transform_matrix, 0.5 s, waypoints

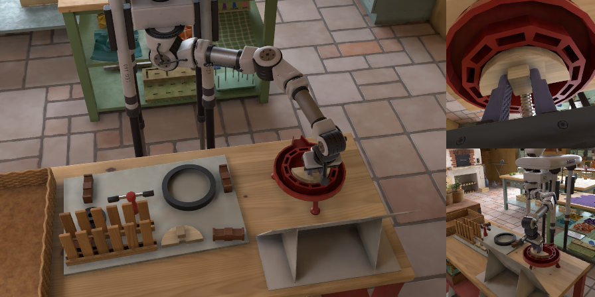R 676 428 133, -33 0 -94, 1 -100 0, 25. Base. Camera 1698 -50 1439, -66 11 -74, 16 99 0
matrix: 0.942 0.006 -0.334 0.676 0.006 -1.000 -0.003 0.428 -0.334 0.001 -0.942 0.133; gripper: 0.025
base: 0.000 0.000 0.000

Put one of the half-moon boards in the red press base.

matrix: 0.942 0.006 -0.335 0.676 0.006 -1.000 -0.003 0.428 -0.335 0.001 -0.942 0.119; gripper: 0.000
